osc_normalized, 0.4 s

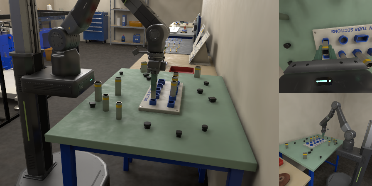R 545 -165 97, -1 1 -100, 2 100 1, 20. Base. Camera 664 -1194 431, -16 93 -33, 98 18 3

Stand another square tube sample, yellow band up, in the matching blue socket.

[0.004, 0.012, 0.001, 0.000, 0.000, 0.000, 0.99, 0.000, 0.000, 0.000]
